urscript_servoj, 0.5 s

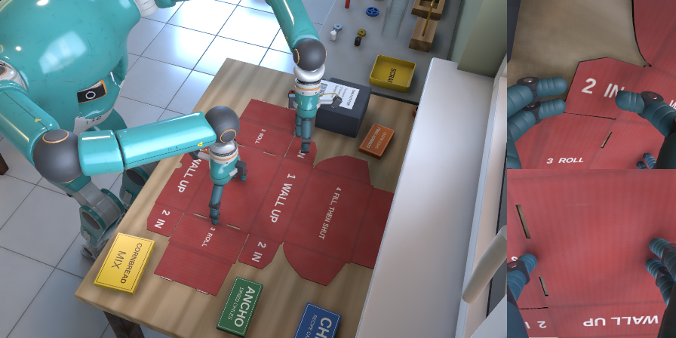R joints 131 50 -90 81 104 -83 -43, 588 -79 18, 1 1 -100, -19 98 0, 115, tips 0 -67 145, 12 66 146, -12 65 147. L joints 126 62 -91 78 -71 67 -19, 654 160 10, 15 -24 -96, 49 -82 28, 45, tips 0 31 130, 12 -30 131, -12 -32 131. Torso joints 301. Base. Camera 1023 -648 1000, -34 53 -78, 84 54 0
servoj([2.2827, 0.8640, -1.5714, 1.4121, 1.8236, -1.4509, -0.7463]) # right
rq_move(22) # right
set_thumb([0.000, -0.067, 0.145]) # right
set_index([0.012, 0.066, 0.146]) # right
set_middle([-0.012, 0.065, 0.147]) # right
servoj([2.2014, 1.0871, -1.5960, 1.3548, -1.2413, 1.1773, -0.3355]) # left
rq_move(165) # left
set_thumb([0.000, 0.031, 0.130]) # left
set_index([0.012, -0.030, 0.131]) # left
set_middle([-0.012, -0.032, 0.131]) # left
set_torso([0.301])
set_base([0.000, 0.000, 0.0000])

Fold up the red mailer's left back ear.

servoj([2.2573, 0.8593, -1.5823, 1.4112, 1.8151, -1.4286, -0.7476]) # right
rq_move(53) # right
set_thumb([0.000, -0.048, 0.149]) # right
set_index([0.012, 0.050, 0.149]) # right
set_middle([-0.012, 0.059, 0.149]) # right
servoj([2.1566, 1.1956, -1.5186, 1.4619, -1.2092, 1.0315, -0.3573]) # left
rq_move(171) # left
set_middle([-0.012, -0.024, 0.129]) # left
set_base([0.000, 0.000, -0.0002])
